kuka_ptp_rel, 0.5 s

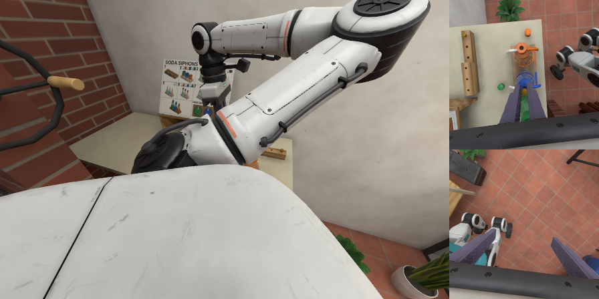R joints 18 109 14 128 -55 102 -138, 264 -352 298, 0 0 -100, 0 -100 0, 128. L joints 117 6 72 122 63 96 22, 170 510 261, 15 -7 -99, -44 -90 0, 14. Torso joints 311. Base. Head 79 38. Camera 86 85 532, 15 77 -62, 98 -19 0

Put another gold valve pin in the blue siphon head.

L: PTP_REL {A1 -1.40, A2 0.66, A3 2.67, A4 1.79, A5 2.54, A6 -2.01, A7 -1.29}
L: GRIP(6.5)
